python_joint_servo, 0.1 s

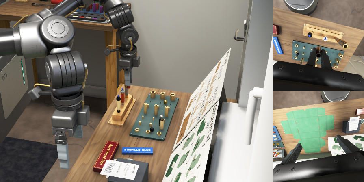R joints -20 146 30 92 -84 51 121, 458 -425 383, 0 0 -100, 0 100 0, 110. L joints 126 42 -123 116 -72 20 153, 475 314 162, 1 0 -100, 12 99 0, 15. Torso joints 672. Base. Camera 726 -1231 1022, -12 86 -50, 99 14 1
right.servo_j([-0.356, 2.555, 0.524, 1.603, -1.462, 0.890, 2.107])
right.gripper.move(0.110)
left.servo_j([2.198, 0.734, -2.139, 2.028, -1.257, 0.344, 2.668])
left.gripper.move(0.015)
torso.move(0.672)
base.move(0.000, 0.000, 0.000)

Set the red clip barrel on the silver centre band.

right.servo_j([-0.358, 2.556, 0.522, 1.599, -1.462, 0.891, 2.103])
left.servo_j([2.221, 0.805, -2.157, 2.113, -1.271, 0.323, 2.677])
left.gripper.move(0.000)
